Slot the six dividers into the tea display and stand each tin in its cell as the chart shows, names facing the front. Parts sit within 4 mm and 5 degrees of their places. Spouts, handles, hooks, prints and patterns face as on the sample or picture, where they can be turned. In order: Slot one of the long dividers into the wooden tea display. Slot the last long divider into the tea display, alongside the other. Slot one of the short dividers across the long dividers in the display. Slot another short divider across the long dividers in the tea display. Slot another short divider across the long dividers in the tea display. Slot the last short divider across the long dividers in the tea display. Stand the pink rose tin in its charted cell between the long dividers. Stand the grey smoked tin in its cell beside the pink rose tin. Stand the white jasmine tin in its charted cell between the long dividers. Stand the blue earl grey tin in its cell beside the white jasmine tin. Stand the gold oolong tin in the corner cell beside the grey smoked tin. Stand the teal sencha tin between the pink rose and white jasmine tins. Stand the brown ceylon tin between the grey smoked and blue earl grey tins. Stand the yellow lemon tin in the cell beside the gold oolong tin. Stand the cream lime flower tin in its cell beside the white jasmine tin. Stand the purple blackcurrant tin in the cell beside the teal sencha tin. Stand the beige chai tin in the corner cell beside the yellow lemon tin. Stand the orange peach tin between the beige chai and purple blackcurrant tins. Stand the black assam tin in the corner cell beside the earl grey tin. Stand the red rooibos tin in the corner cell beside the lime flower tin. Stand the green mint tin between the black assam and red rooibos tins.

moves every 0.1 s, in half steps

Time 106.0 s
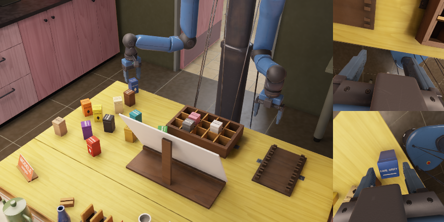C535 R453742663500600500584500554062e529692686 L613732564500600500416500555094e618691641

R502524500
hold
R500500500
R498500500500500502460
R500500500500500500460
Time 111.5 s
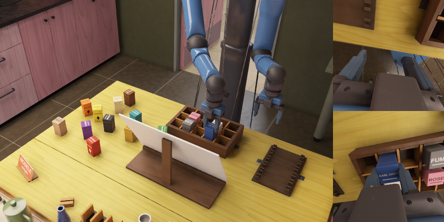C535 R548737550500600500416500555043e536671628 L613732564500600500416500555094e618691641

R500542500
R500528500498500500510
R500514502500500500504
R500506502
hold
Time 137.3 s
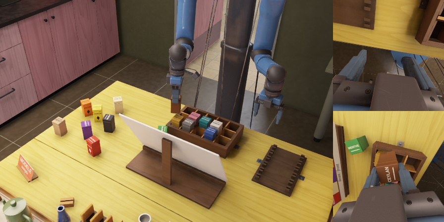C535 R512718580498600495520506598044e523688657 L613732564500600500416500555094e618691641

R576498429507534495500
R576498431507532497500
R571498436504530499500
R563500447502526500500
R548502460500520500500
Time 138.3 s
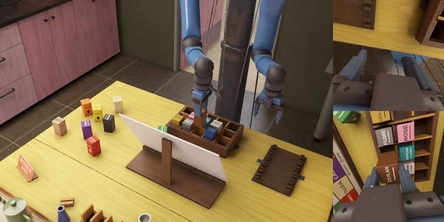C535 R537719558500600500554500584044e531677636 L613732564500600500416500555094e618691641

R500520500
R500542500
R500560502
R498568502
R498566502
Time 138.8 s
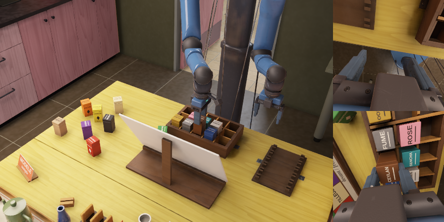C535 R536732558500600500554499584044e530678637 L613732564500600500416500555094e618691641

R500554500
R502540500
R502528500500502502503
R500516500
hold
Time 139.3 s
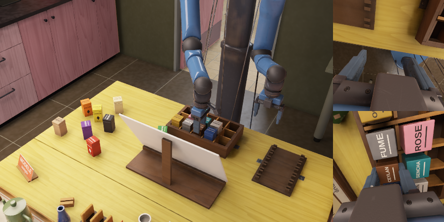C535 R537742558499600500555500584046e531678637 L613732564500600500416500555094e618691641

hold
hold
R500500500
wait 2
R500488502
R500476502
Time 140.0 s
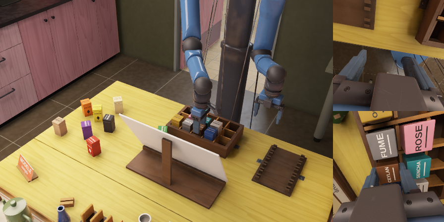C535 R536741558499600500555500584047e531678637 L613732564500600500416500555094e618691641

R500466500
R496462501500500500515
R472466509500506500500
R442478518500512500500
R416490527500518498500
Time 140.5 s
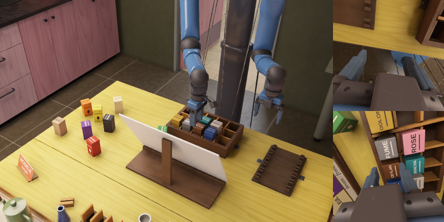C535 R532733559499600500557500582047e528680640 L613732563500600500416500555094e618691641

R402498533500520498500
R396500534500522500500
R394500533500522502500
R394500533500522502500
R396498534502520500500
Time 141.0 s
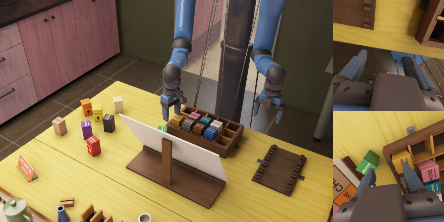C535 R505733568500600500572500569062e519683647 L613732564500600500416500555094e618691641

R396500536502520500500
R394500535500522502500
R394500533500522502500
R394500533500522500500
R396500534500522500500
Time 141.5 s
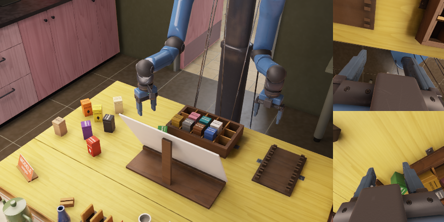C535 R473733579500600500586500551062e509683650 L613732564500600500416500555094e618691641

R396498534500522502500
R394498533500520502500
R394498533502520500500
R394500533502522500500
R396500534500522502500
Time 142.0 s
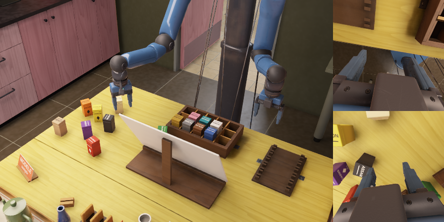C535 R444733589501600500595499532062e496679649 L613732564500600500416500555094e618691641

R396500534500522502500
R398498532500520502500
R409498530500518500500
R424500527500516500500
R444506518500512502500
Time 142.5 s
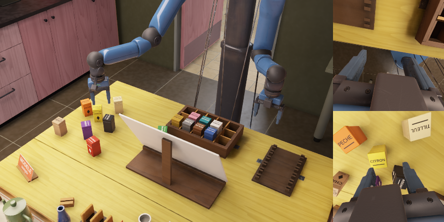C535 R419733598501600500599499514062e480670648 L613732564500600500416500555094e618691641

R463510512500508502500
R483508505
hold
hold
R502498500
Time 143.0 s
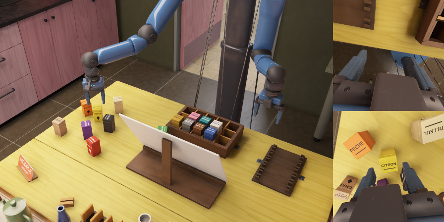C535 R413735600500600500599500511062e477667648 L613732564500600500416500555094e618691641

hold
R500504500
R500522500
R500540500500498500500
R502546500
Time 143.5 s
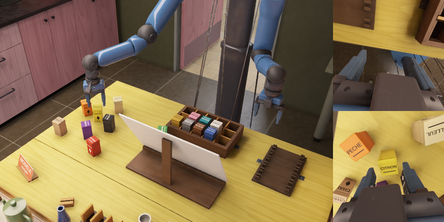C535 R414739600500600500599500511062e476666647 L613732564500600500416500555094e618691641

R500540500
R500522500
R500506500
hold
R500500500500500500497
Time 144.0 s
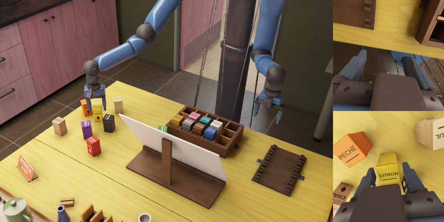C535 R414745599500600500599500512062e475665646 L613732564500600500416500555094e618691641

hold
hold
R500498500500500500497
hold
R502500500500500500497
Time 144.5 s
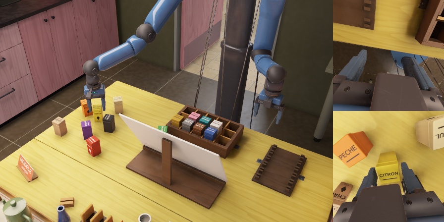C535 R414745599500600500599500512056e475665646 L613732564500600500416500555094e618691641

hold
R500498500500500500497
hold
R500500500500500500497
hold
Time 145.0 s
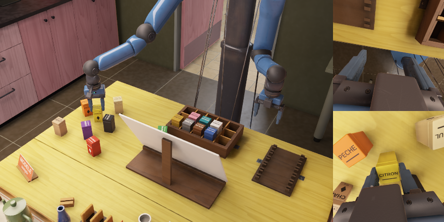C535 R414745599500600500599500512047e475665646 L613732564500600500416500555094e618691641

R500500500500500500497
hold
R500498500500500500497
hold
hold
R500496500
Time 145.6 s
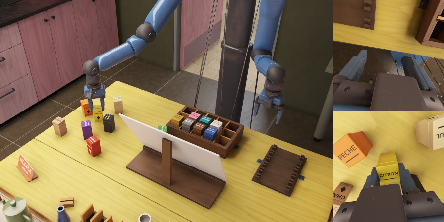C535 R414745599500600500599500512044e475665646 L613732564500600500416500555094e618691641

R502482500500494500500
R504464501500484500500
R512450500500474500500
R521444498500466500500
R533448498500464500500
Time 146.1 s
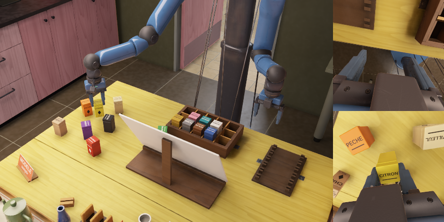C535 R416735599500600500595500530043e479669648 L613732564500600500416500555094e618691641

R542454495500464500500
R550460493500462500500
R554466494500462500500
R558474494500462498500
R558478494500462498500
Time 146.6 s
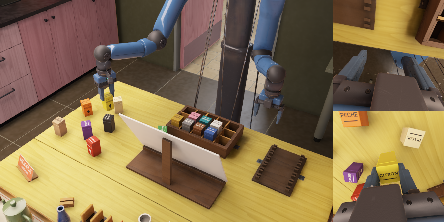C535 R430725597500600500579500561043e489676651 L613732564500600500416500555094e618691641

R560480493500462500500
R560482493500464500500
R562486493500464500500
R562488493500462500500
R562490493502462498500
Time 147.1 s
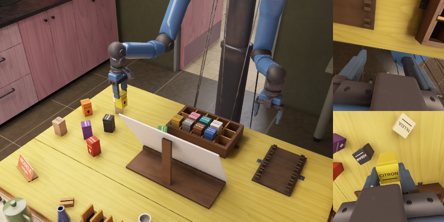C535 R446720595499600499552501585043e498681653 L613732564500600500416500555094e618691641

R562492493500464498500
R564494496498464500500
R564494496498462502500
R564494496497462504500
R564496498495464503500
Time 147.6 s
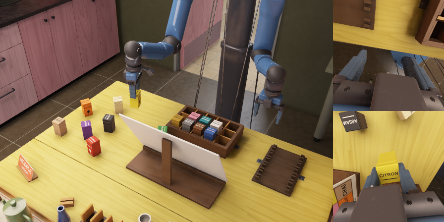C535 R464719593498600498519502598043e507685657 L613732564500600500416500555094e618691641

R564498498495464503500
R564498496495464503500
R562498495497462504500
R562498495498462502500
R562500493498464502500
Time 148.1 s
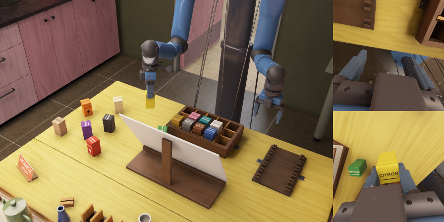C535 R481718592496600493483506598043e516689663 L613732564500600500416500555094e618691641

R564500494498464502500
R564498494500462502500
R564500496500462500500
R562500495500462500500
R562500493500462502500
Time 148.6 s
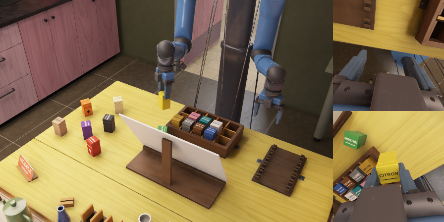C535 R499718590498600492450506586043e521690666 L613732564500600500416500555094e618691641

R562498493500464502500
R562498493500464500500
R562500493500462500500
R560500495500464502500
R548504495502470500500
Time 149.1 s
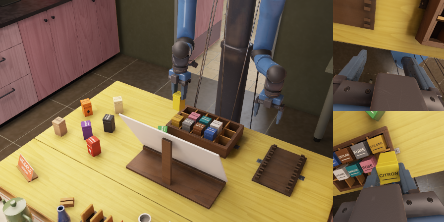C535 R516718588499600491423505563043e525690667 L613732564500600500416500555094e618691641

R534508494504476499500
R517504495
R506500499500496500500
hold
hold
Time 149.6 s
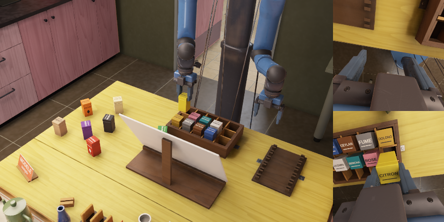C535 R520719587500600493416504554043e525690666 L613732563500600500416500555094e618691641

R498518498508502499500
R497540495514502499500
R499558496510500500500
R500568498
R500566500
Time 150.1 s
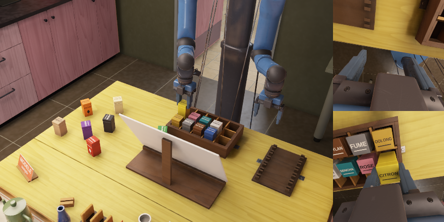C535 R520732586500600500416500555043e525690664 L613732563500600500416500555094e618691641

R500556502
R500542502
R500530502500500500503
R500516500
hold
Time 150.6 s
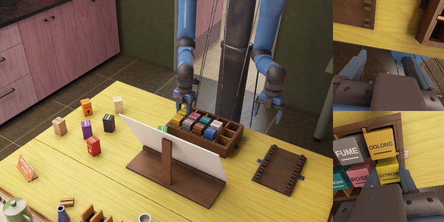C535 R520742586500600500416500555044e525690666 L613732564500600500416500555094e618691641

R500502500
hold
hold
hold
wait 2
R500488500
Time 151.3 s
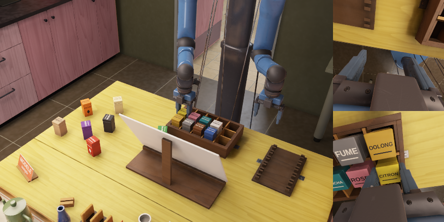C535 R520742586500600500416500555046e525690666 L613732564500600500416500555094e618691641

R500476500
R500464500
R496458501500498500515
R472466511500490500500
R443482520500484500500
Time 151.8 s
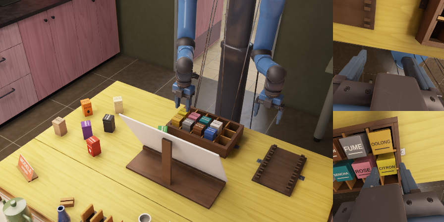C535 R517734587500600499414500552046e525690666 L613732563500600500416500555094e618691641

R422494528500478500500
R406498534500474500500
R400500536502474500500
R402500537502474500500
R402500535500472502500
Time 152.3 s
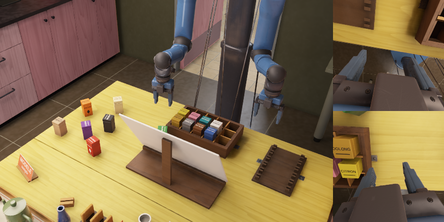C535 R493733596501600500405501531061e520690669 L613732564500600500416500555094e618691641

R400500534500472502500
R400500536500472502500
R400500536502472502500
R398500536502474502500
R398498534500474502500
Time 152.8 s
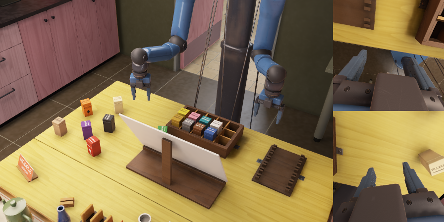C535 R466733607501600500400501505061e514690669 L613732564500600500416500555094e618691641

R400500534500472502500
R404500533502474502500
R415498529502476500500
R428500525500480500500
R448506519500486502500
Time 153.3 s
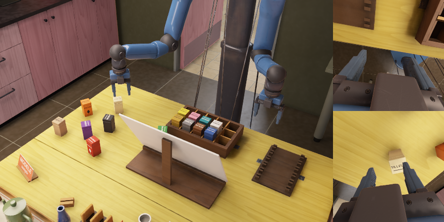C535 R443733615501600500401501483061e502687666 L613732564500600500416500555094e618691641

R467510512500490502500
R485506505
hold
R500500500
R500500500
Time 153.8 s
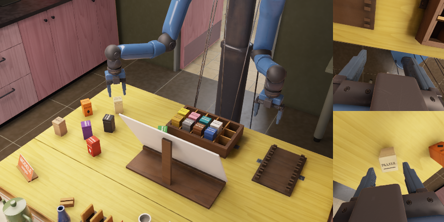C535 R437735617500600500403500477061e500686666 L613732564500600500416500555094e618691641

R500504500
R500522500
R500540500
R500546500
R500540500
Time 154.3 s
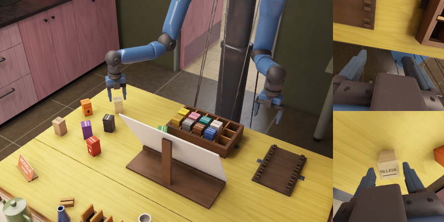C535 R437743617500600500403500477061e500686666 L613732564500600500416500555094e618691641

R500522500
R500506500
hold
R500500500500500500460
R500498500500500500460
R500498500500500500460
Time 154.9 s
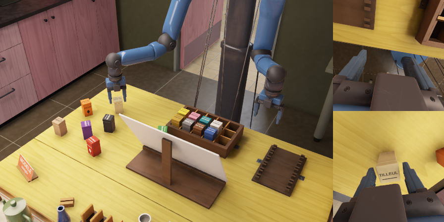C535 R437745617500600500403500477061e500686666 L613732564500600500416500555094e618691641

hold
R500500500500500500460
R500500500500500500460
R500496500500500500490
R502482500500502500490
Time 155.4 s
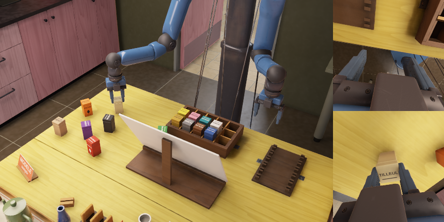C535 R437744617500600500403500478043e500686666 L613732564500600500416500555094e618691641

R504464499500504500490
R515444495500508500500
R532432490500512500500
R556432482500514500500
R578438476500516500500
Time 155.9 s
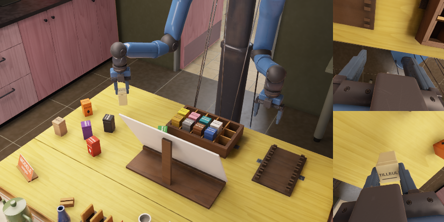C535 R446728614499600500401499487043e504687666 L613732564500600500416500555094e618691641

R592450474498518502500
R600462474493518503500
R604474475491516502500
R607480473491516502500
R607486471492518501500
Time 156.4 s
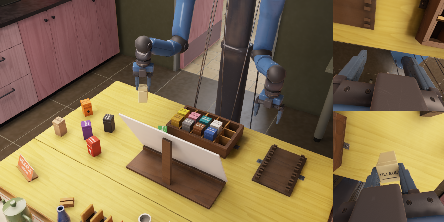C535 R474719606495600494400496504043e516690671 L613732564500600500416500555094e618691641

R607490469492518499500
R605494469492518497500
R608496467495518495500
R608498465497518493500
R608502465497516493500
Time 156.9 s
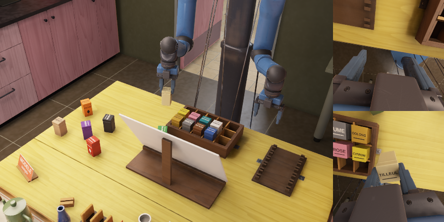C535 R503718597497599490402499521043e523691674 L613732564500600500416500555094e618691641

R608502465499516494500
R608500465499518494500
R607500463501518492500
R607500463501518492500
R607500463503518494500
